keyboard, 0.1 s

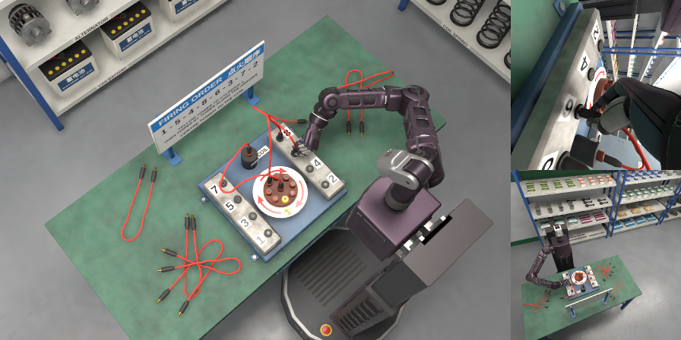R 153 1645 738, -70 70 -11, 19 3 -98, 3, tips 10 28 104, 13 50 106, 6 38 53, -8 36 47, -18 35 43. Base. Camera 1744, 1 93 38, 100 -1 0

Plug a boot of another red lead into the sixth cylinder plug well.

> x3
